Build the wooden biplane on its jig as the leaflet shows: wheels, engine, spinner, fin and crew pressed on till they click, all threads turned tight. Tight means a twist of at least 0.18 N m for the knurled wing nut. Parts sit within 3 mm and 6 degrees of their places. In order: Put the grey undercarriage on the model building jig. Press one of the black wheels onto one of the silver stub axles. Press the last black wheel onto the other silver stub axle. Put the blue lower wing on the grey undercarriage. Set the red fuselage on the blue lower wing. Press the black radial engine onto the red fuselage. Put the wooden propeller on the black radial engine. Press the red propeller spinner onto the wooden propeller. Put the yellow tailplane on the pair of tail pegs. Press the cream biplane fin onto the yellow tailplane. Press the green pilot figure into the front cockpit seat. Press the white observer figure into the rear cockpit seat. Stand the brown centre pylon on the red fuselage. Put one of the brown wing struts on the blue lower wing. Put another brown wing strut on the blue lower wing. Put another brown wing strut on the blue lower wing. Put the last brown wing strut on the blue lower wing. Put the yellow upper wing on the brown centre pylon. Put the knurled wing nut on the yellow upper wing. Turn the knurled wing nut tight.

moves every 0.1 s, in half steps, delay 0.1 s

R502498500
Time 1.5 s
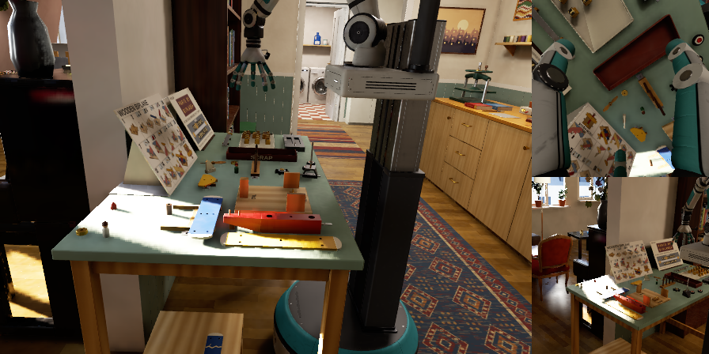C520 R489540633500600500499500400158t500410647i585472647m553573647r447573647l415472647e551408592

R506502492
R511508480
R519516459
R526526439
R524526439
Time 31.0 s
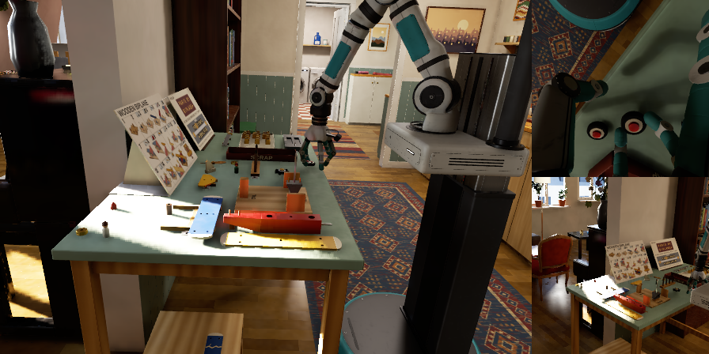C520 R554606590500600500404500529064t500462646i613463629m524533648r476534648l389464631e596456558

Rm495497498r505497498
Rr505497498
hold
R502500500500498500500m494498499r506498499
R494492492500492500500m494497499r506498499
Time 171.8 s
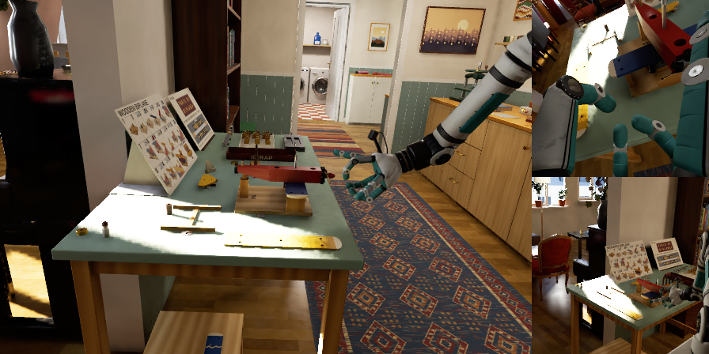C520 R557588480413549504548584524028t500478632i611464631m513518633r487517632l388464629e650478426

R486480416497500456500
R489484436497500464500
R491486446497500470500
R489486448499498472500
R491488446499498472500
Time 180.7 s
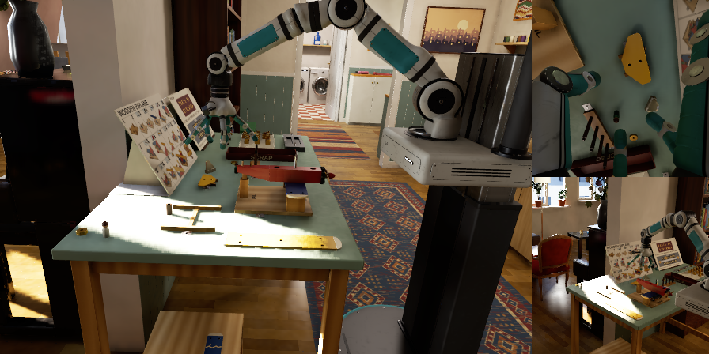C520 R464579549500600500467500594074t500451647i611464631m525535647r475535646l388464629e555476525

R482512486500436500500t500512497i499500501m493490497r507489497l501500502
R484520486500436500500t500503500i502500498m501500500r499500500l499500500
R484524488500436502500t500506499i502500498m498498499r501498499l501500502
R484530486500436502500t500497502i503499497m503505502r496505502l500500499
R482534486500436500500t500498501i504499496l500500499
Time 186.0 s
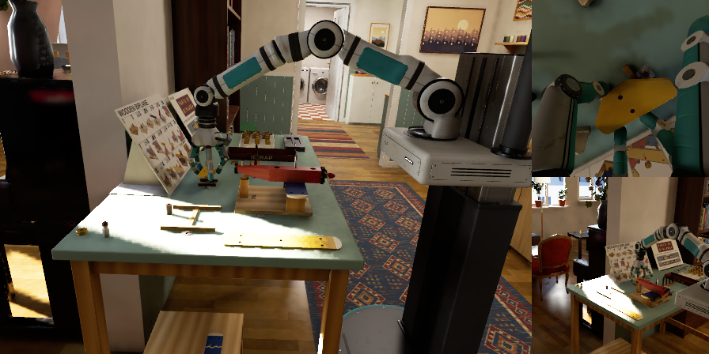C520 R454603548500600500400500509056t500464647i606466636m520528647r479530647l395466635e543496527

hold
hold
R508482496
R514462488
R524432478
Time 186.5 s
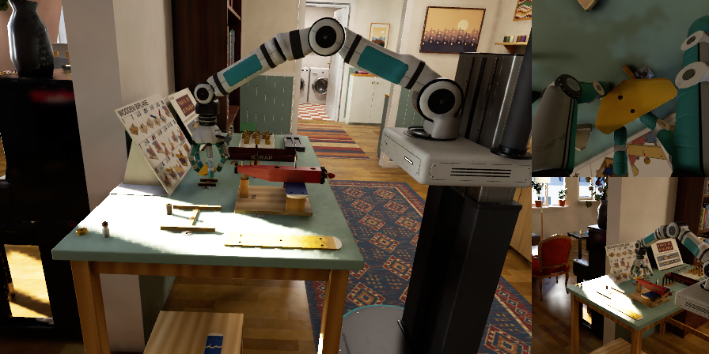C520 R455600547500600500400500509056t500464647i605466636m520528647r479530647l395466635e544494527

R533410467500498500500
R541400461
R547408457
R555432447502498498500
R565460435502496498500
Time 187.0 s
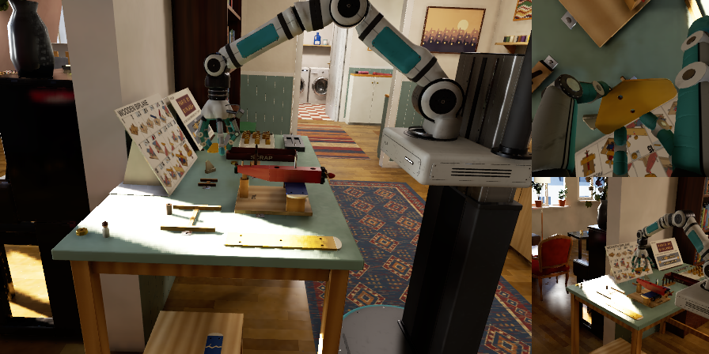C520 R465577538499600500400499508056t500464647i605466636m520528647r479530647l395466635e556475521

R577482425
R583494420500498500500
R575502431500496500500
R557508447
R533520469
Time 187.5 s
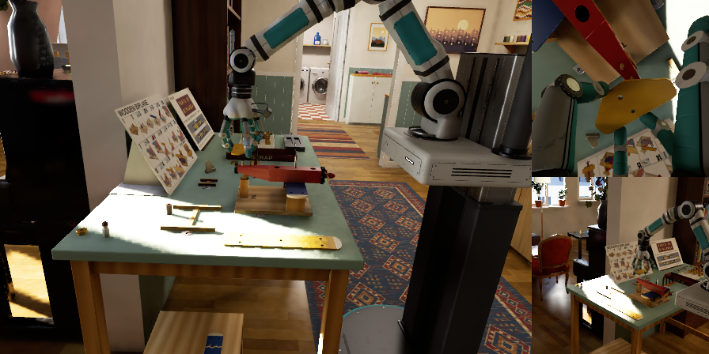C520 R485575518499600502400499505056t500464647i605466636m520528647r479530647l395466635e571459512

R516526486
R506518498
hold
R502498502
hold
R502500502
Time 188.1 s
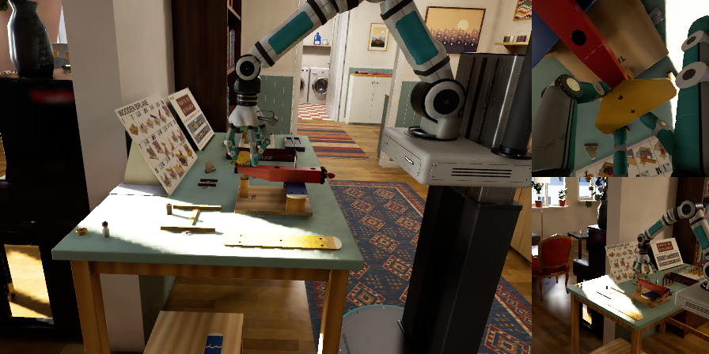C520 R488579515500600501400499505056t500464647i605466636m520528647r479530647l395466635e572459511

R502504502
R500506502
R500506502498500502500
R502506502
R502508502
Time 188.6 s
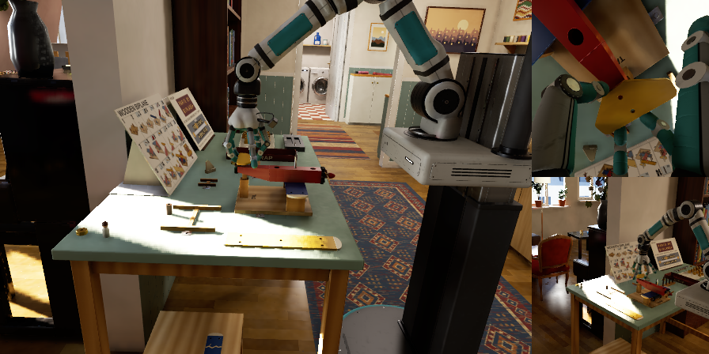C520 R488581515499600501400499505056t500464647i605466636m520528647r479530647l395466635e571459511

R502508500
hold
hold
hold
hold
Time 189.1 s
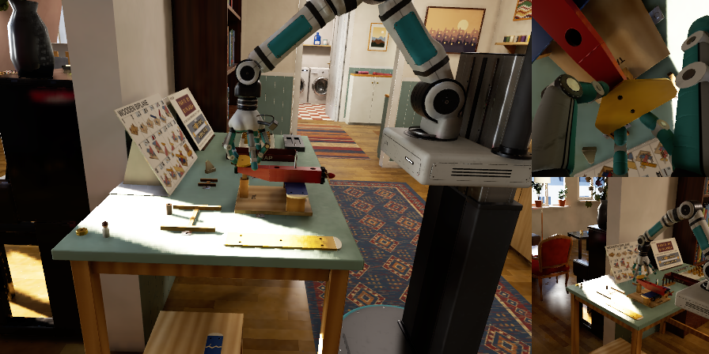C520 R488582515499600500400499505056t500464647i605466636m520528647r479530647l395466635e571460511

R502502502
R502506502
R502508502
R502508502
R502504502
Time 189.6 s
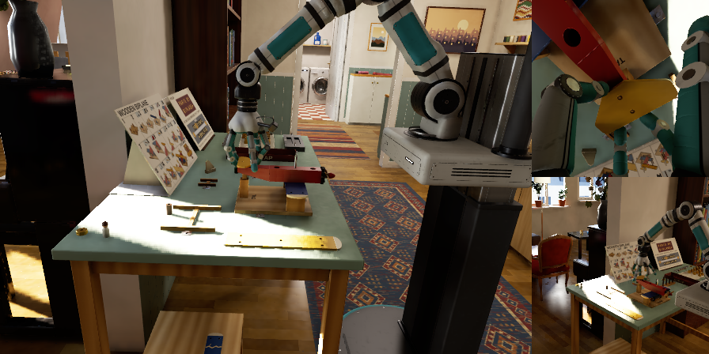C520 R488584515499600500400499505056t500464647i605466636m520528646r479530647l395466635e570460511

hold
hold
Rt500501500i502499499m500499500
Rt500499500i501500500m500499500r500499500
Rm500501500r500501500
Rt500499500m501501500r499501500
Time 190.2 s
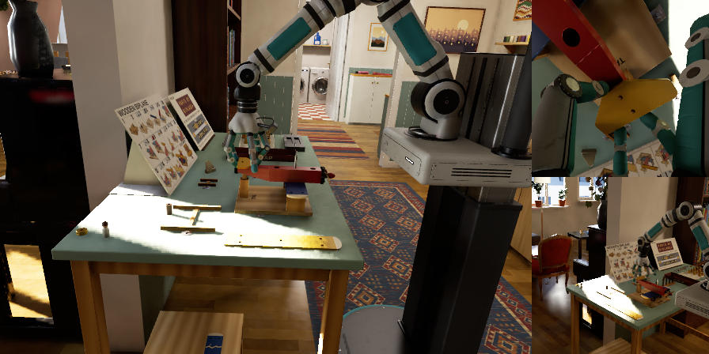C520 R488584515499600500400499505056t500463647i607466635m520528647r479530647l395466635e570460511

Rt500499500m501501500r499502500
Rt500498500m501501500r498502500
Rt500495500m502503500r497503500
Rt500494500m502503500
hold
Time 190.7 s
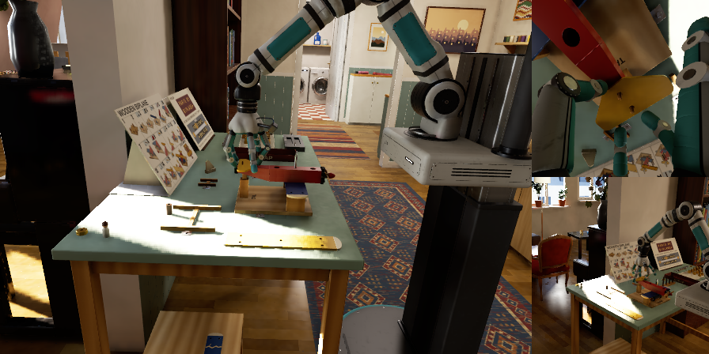C520 R488584515499600500400499505063t500460646i605466636m522531647r476533647l395466635e570460511

Rt500496501
R502492500
R502478500
R502468502t500502500i503499497m501501500l497499498
R502462502i505498495l495498496
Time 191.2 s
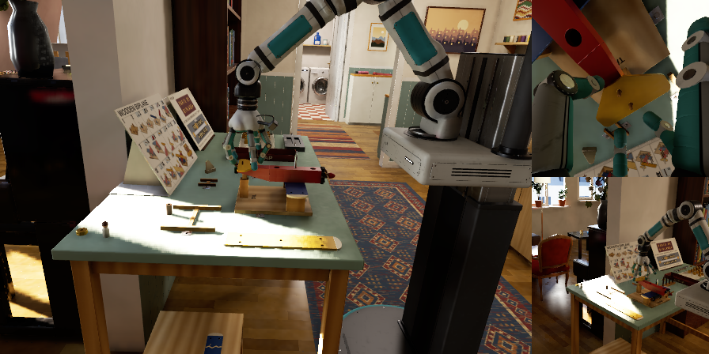C520 R488581515499600500400499505068t500456647i605466636m523532647r475534647l395466635e571460511

R502470502i504498497r501500500l495498496
R502484502t500502500l496499496
Ri504499497l497499498
Ri505498495
Rl499500499
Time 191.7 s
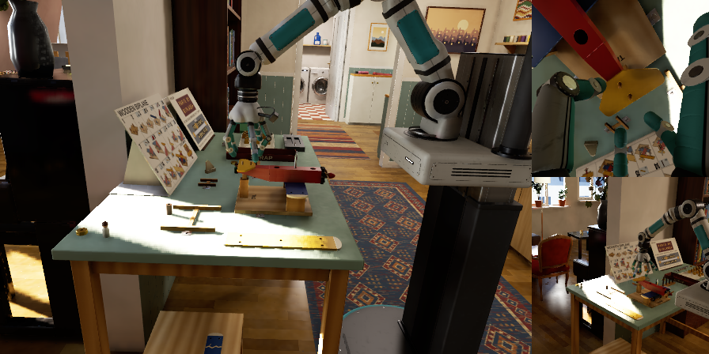C520 R488577515499600500400499505066t500459647i609465633m524533647r476534647l388463629e574458511

Ri504499496
hold
Ri504499496
Rl498499498
Rl498499498
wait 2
R494498514500504500500t500505500i503499497m498497500r502496500l495499496
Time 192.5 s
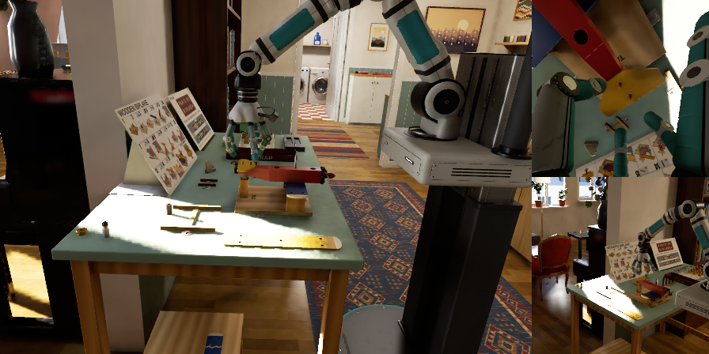C520 R488577515499600500400499505066t500459647i610465632m524533647r476534647l392465633e574458511

R487498532500508500500t500508500m496494500r504493500
R471500559500514500500t500511500m494491500r506491500l496499496
R458500579500520500500t500511500m493490500r507491500
R450498595500526500500t500511499m493490499r507491499
R448498601500528500500t500507499m493490499r507490499
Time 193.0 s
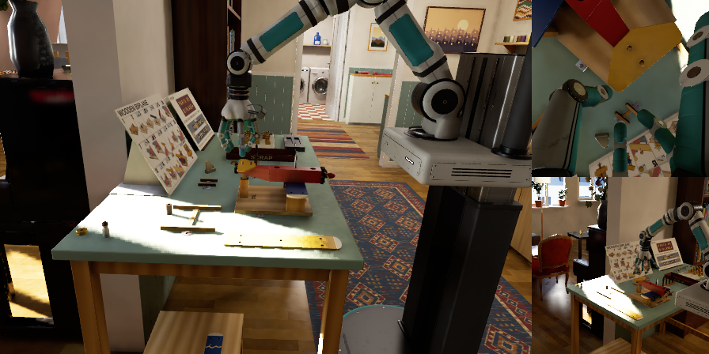C520 R480577529499600500402499518042t500472647i610465632m517524647r483524647l388464629e568462515

R446500603500526500500t500506500m497495500r503495500
R446502603500526500500t500505500m497496500r503496500
R446512601500526500500t500502499m498498499r502498499
R448524599500526502500t500510494i501499499m493491495r507491495l504501503
R450540593502526502500t500501500i503499497m499498500r501498500l500499500
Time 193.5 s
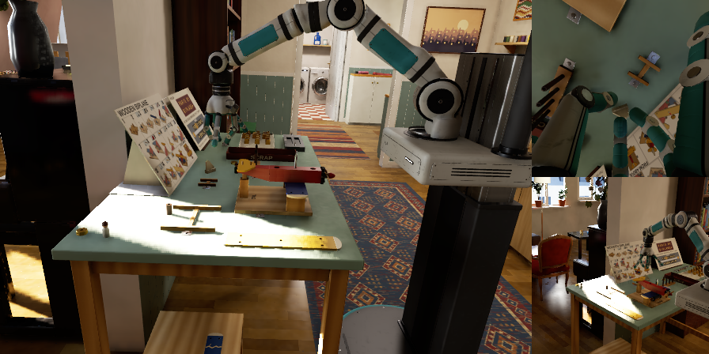C520 R464579557501600500409501542023t500481646i610465632m511516646r489516646l387464629e556476528

R454552587502524502500t500505498i502499498m498497498r502496498l501500501
R463556569500518502500t500509496i499500501m495494496r505494496l504501504
R473550551500512502500t500497502i503499497m501502502r499502502l499500499
R487542528502508502500t500497501i503499497m501501501r499501501l499500499
R496534510t500492504m503505503r497505503l497499497
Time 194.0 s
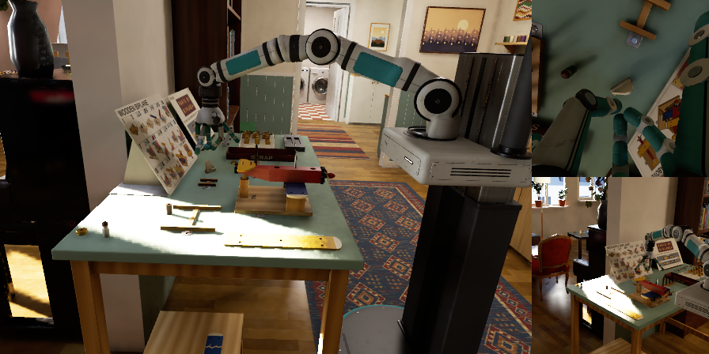C520 R453592576500600499418501557011t500487644i610464632m508511644r492511645l390464631e545500539

R500516500t500497502i503499497
hold
R502498498500500500500m501501501
Ri503499497
hold
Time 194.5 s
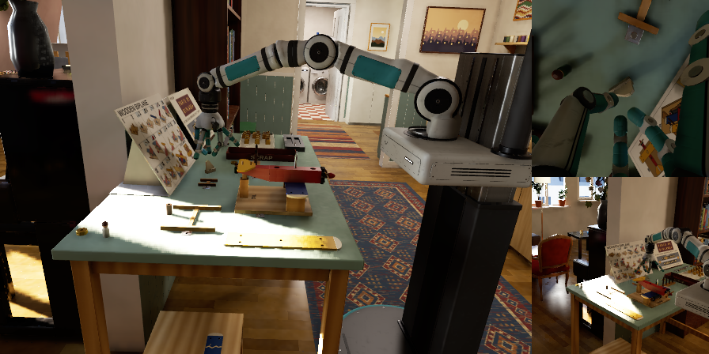C520 R453596576500600500418500558020t500482647i611464631m510515646r490514646l387463629e544504540

R502498500
hold
R502506500
R502520500500502500500
R502536500
R502550500500502500500
R502550498500502500500
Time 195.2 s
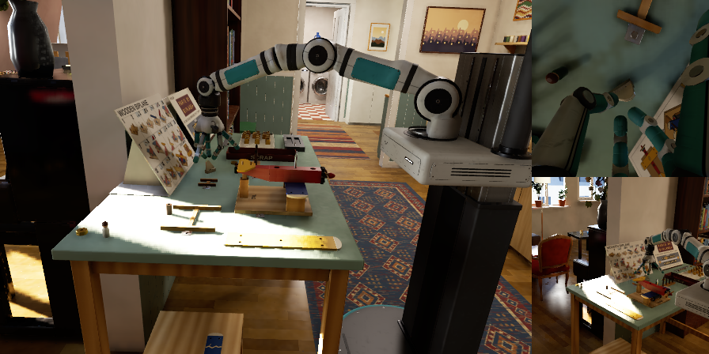C520 R453600576500600500419500559020t500482647i611464631m511515647r490514646l387463629e543507540

R502536498
R502518500
R502506500
hold
hold
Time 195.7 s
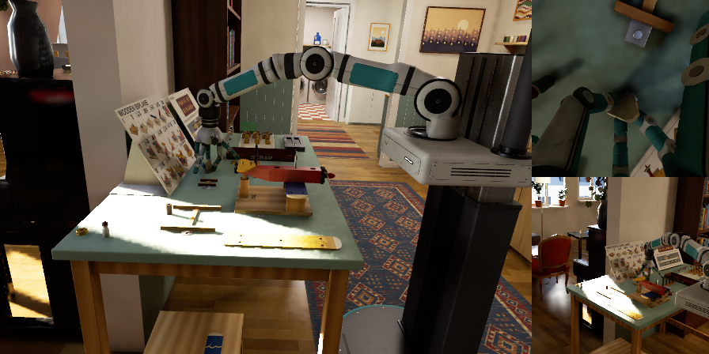C520 R453609576500600500419500559020t500482647i611464631m511515647r490514646l387463629e542512541

Rt500504500m498497500r501498500
Rt500505500m497496500r502497500
Rt500505500m497496500r502496500
Rt500505500m497495500r503496500
Rt500505500m497495500r503496500
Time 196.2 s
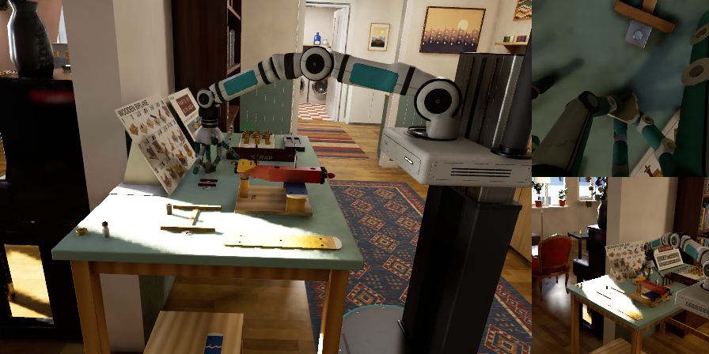C520 R453609576500600500419500559011t500487647i611464631m508511647r491512646l387463629e542512541

Rt500505500m496495500r503496500
Rt500502500m496495501r503496500
Rt500505497i501500499m496495496r503496497l501500501
Rt500510493i498501502m494492492r505493494l506502505
Rt500514490i495502504m492490490r508491491
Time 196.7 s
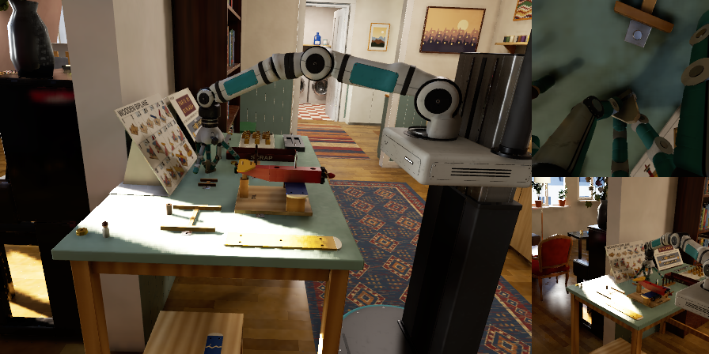C520 R453609576500600500419500559005t500491647i611464631m506508649r493509647l388463630e542512541

Rt500512492i493502506l506502505
Ri494502505r507489493l506502505
Rt500510494i494502505m493488492r507489493l506502505
Rl506502504
R504494500l506502504
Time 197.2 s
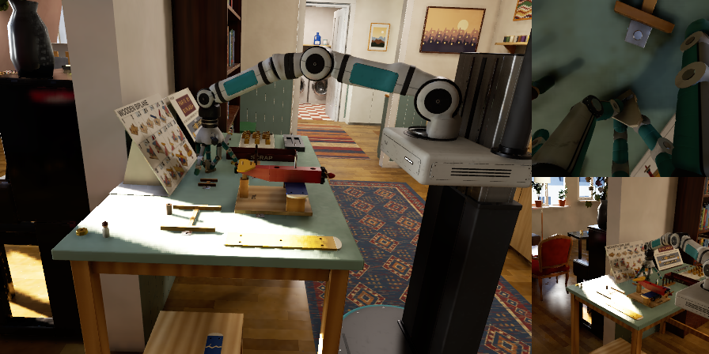C520 R453609576500600500419500559004t500492645i602467638m506509647r493510647l397466638e542512541

R502490500l506502504
R502478500m493489492l507502504
R502466498l506502504
R502460498
R502466500i499500500r507489492l503501502
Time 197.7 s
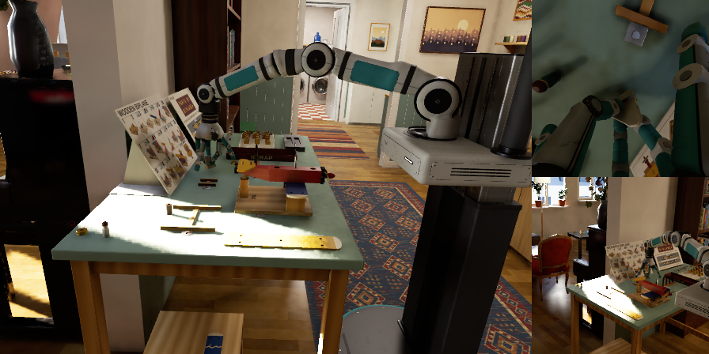C520 R453604576500600500419500559004t500492645i600467640m506509647r493510647l406469643e543510540

R502478500l501501500
R502490500
Ri496501502
Ri494502503l502501501
hold
Ri494502503
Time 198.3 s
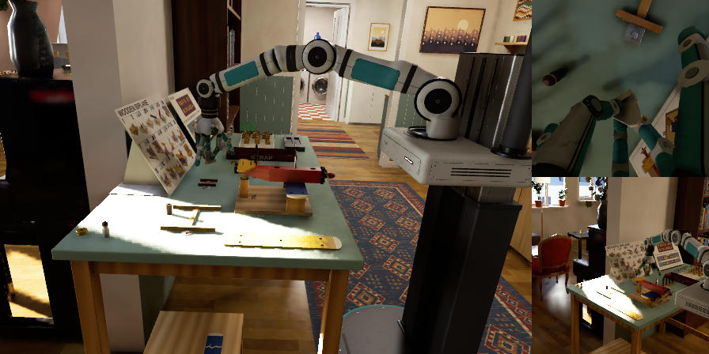C520 R453601576500600500419500559004t500492645i596469642m506509647r493510647l408471644e543507540

hold
R504496498
hold
R502498498
hold
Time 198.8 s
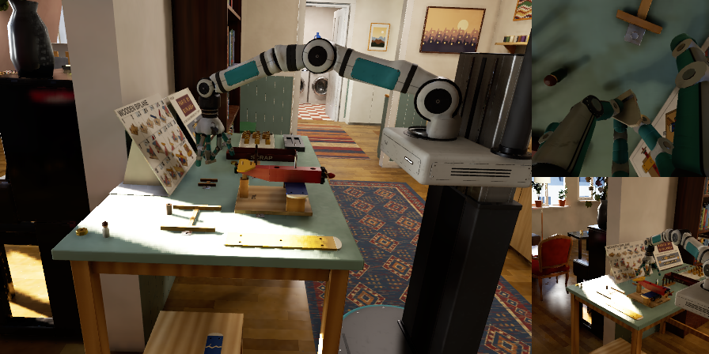C520 R453600576500600500419500559004t500492645i590470644m506509647r493510647l410471645e543507540

hold
R508484492500504500500
R512468482502508500500
R519444466504514502500
R529426449504520500500
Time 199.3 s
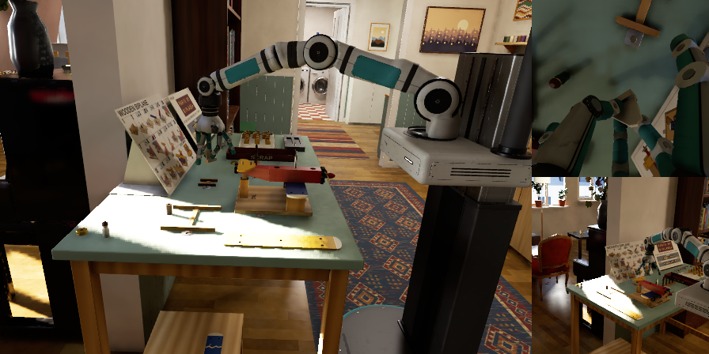C520 R454597574500600500421500562004t500492645i590470645m506509647r493510647l410471645e544503539

R535410441504524500500
R537408435504526500500i499501501m494489493r508488492l501500500
R543418425504532502500
R548436413504536502500
R554458405504540500500
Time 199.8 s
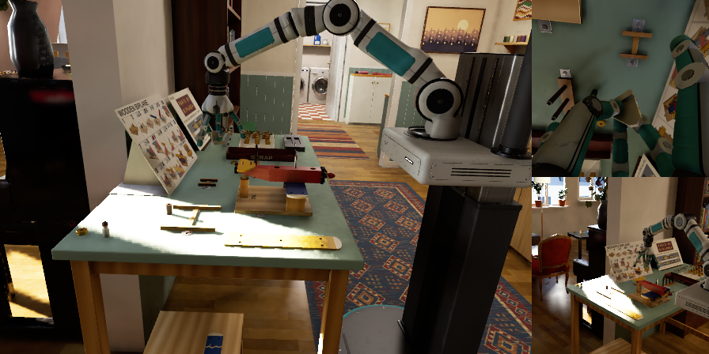C520 R463576558499600505438496578004t500492645i590471645m506509647r493509647l411471645e555477528

R556478399506542502500
R558492397506544502500
R558496397506544504500
R558498399506544504500
R554498403504542504500
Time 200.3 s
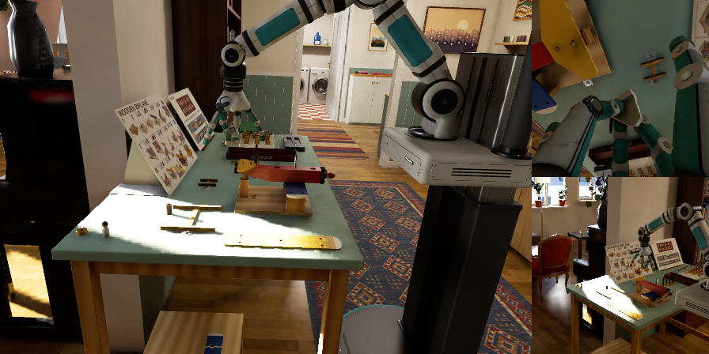C520 R478570531499599511473489596004t500492646i589471645m506509647r493509647l411471645e569461514

R545504421504534504500
R535510443502524504500
R521520470500514502500
R510526488500506500500
R504518498
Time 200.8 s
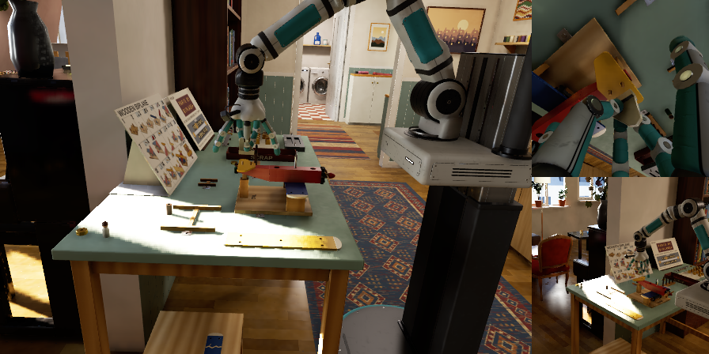C520 R489573512499599515501485599004t500492646i589471645m506509647r493509647l411471645e576456506

Rm494490494r508487491
hold
hold
hold
hold
R500498504
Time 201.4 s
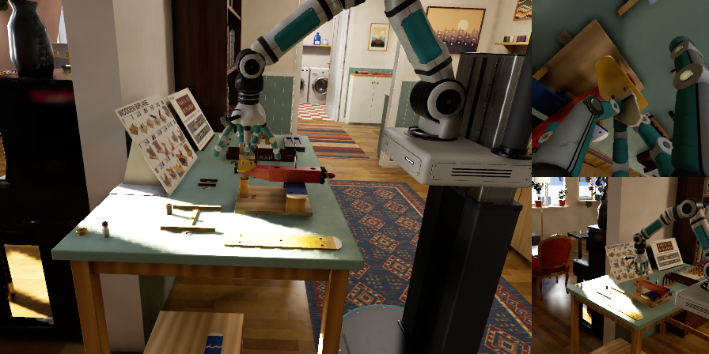C520 R489575511499599515502485599004t500492646i589471645m506509648r493509647l411471645e575457506

hold
hold
hold
R502502502
R504508502
R504510504
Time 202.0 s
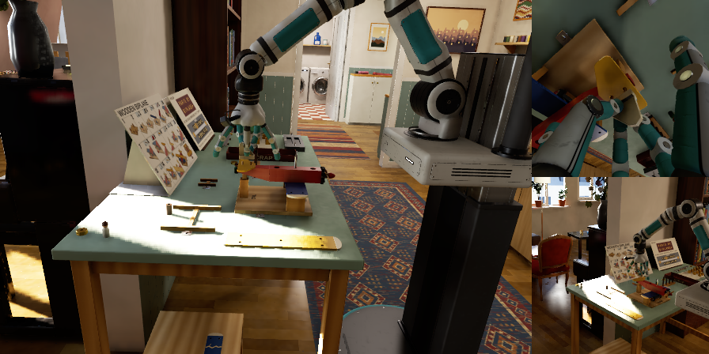C520 R489576512499599515502485599004t500492646i589471645m506509648r493509647l411471645e574457506

R502508502
R502506502
R502506502
hold
hold
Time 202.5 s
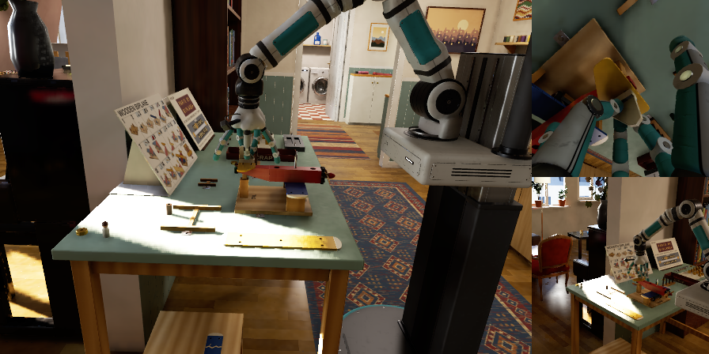C520 R489578512499599515502485599004t500492646i589471645m506509648r493509647l411471645e573458506

hold
R502506502
R502512502
R502512502502500500500m495491494r508487490
R502510502
R502514502
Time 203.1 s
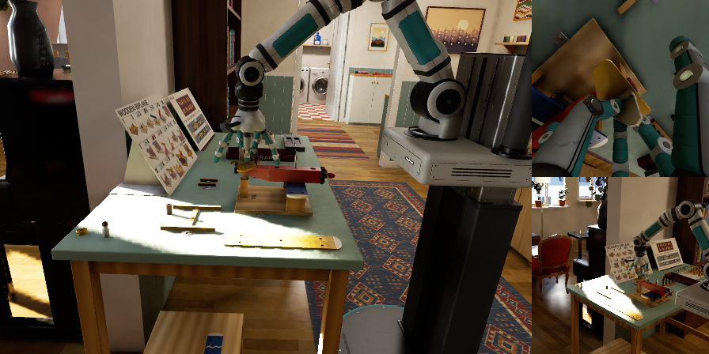C520 R489580512499599516502484599004t500492646i589471645m506509648r493509647l411471645e572459506

R502516502t500511493m493489492r507490493
R502516502
hold
hold
R504508504
R504502504
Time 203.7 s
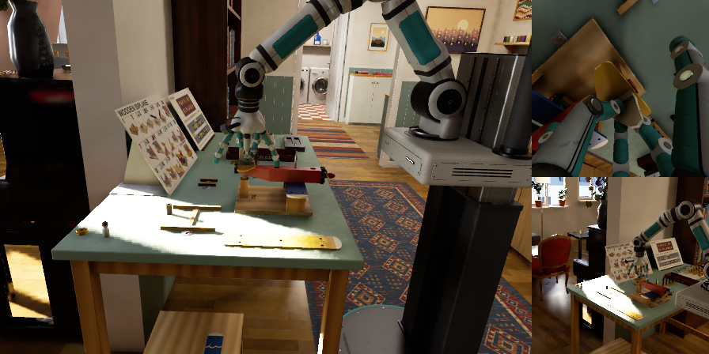C520 R489580512499599516502484599004t500493645i589471645m506510647r494510647l411471645e572459506

R504496504
R504490504
hold
hold
hold
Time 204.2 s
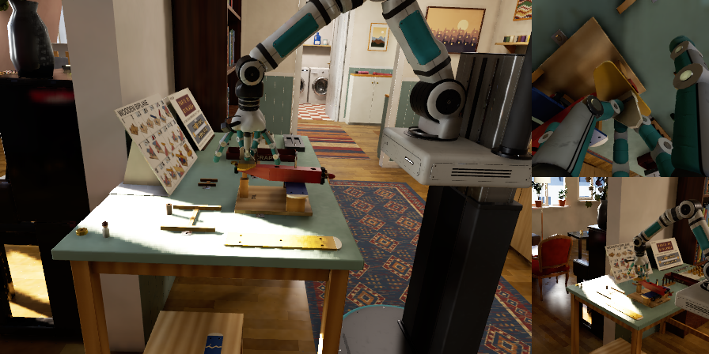C520 R489579512499599516502484599004t500493645i589471645m506510647r493510647l411471645e573458506

R500500502t500513492i501499499m491486490r508487491l498499499
R500504502r508488491
Rt500505497m497495497r503496497l499500500
Rt500499500i500501501m501500500r500501500l501501501
Ri499501501m501501500r499501500
Rt500499500
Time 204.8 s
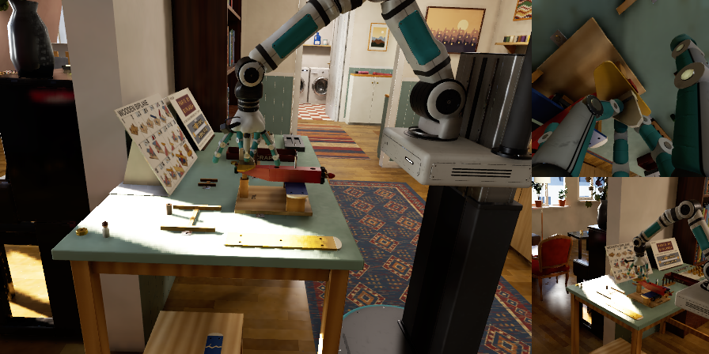C520 R489580512499599516502484599006t500492645i591471645m507511648r493511647l410471645e572459506

Rt500499500m500501500r499501500l501500500
Rt500497500m501502500r499502500
Rt500492500i508497495m504505499r497504500l492497496
Rt500492501i516495490m503504499r498503500l487495493
Ri517494489m503502499l487496492
Ri514495490r499500500l487496491
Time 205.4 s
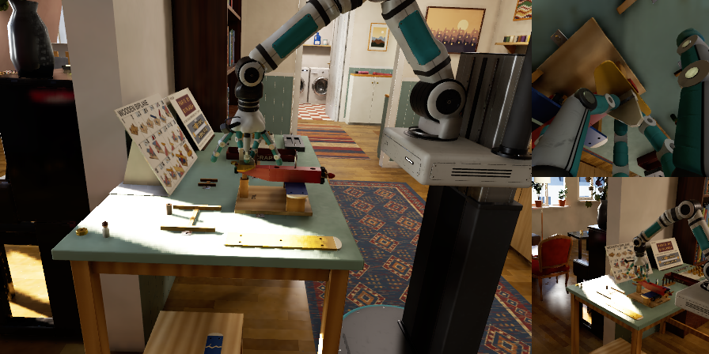C520 R489580512499599516502484599019t500484646i599468640m510515647r490515647l402468641e572459506

R502488500i509497492l488496491
R502476498i506498495l490497492
R502458494
R502446494i502499498l498499498
R502450494t500499500l498499498
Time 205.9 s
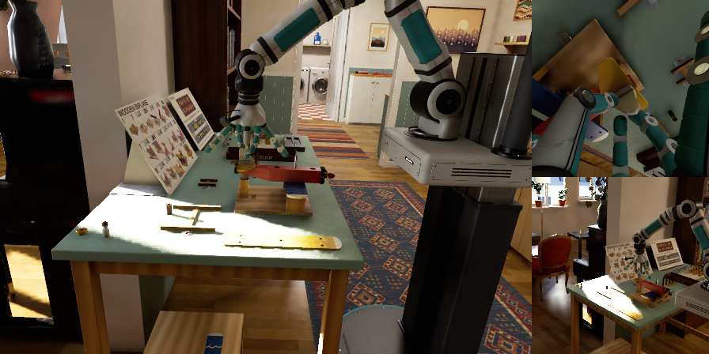C520 R489574511499599516502484599020t500483646i613464630m511515646r489514647l389464631e574457506

R502464496
R502480498
Ri502499498
hold
hold
R500492516498502500500t500496500i504499496m502503500r498503500
